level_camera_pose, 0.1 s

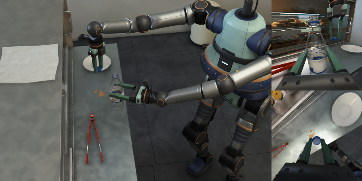R -194 1219 1454, 0 100 0, 55 0 84, 30. L -114 1239 1322, -96 -1 28, 28 0 96, 62. Camera 1352, -1 69 73, 100 1 0
R452805614500600500555500584030 L472810581404499528528500596062

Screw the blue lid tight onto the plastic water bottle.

R457794606500600500529500596021 L472810581404500528528500596060
